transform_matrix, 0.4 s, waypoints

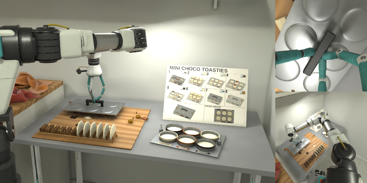R 533 -419 832, 0 0 -100, 89 -45 0, 9, tips 0 -19 198, 4 6 196, -4 6 196. Base. Camera -1042 -249 1421, 92 -24 -32, -25 -97 1
matrix: 0.452 0.892 -0.002 0.533 0.892 -0.452 0.001 -0.419 0.000 -0.002 -1.000 0.832; gripper: 0.009; thumb: 0.000 -0.019 0.198; index: 0.004 0.006 0.196; middle: -0.004 0.006 0.196
base: 0.000 0.000 0.000

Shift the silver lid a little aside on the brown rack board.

matrix: 0.452 0.892 -0.003 0.533 0.892 -0.452 0.001 -0.418 0.000 -0.003 -1.000 0.837; gripper: 0.044; thumb: 0.000 0.024 0.179; index: -0.014 -0.026 0.179; middle: 0.014 -0.026 0.179
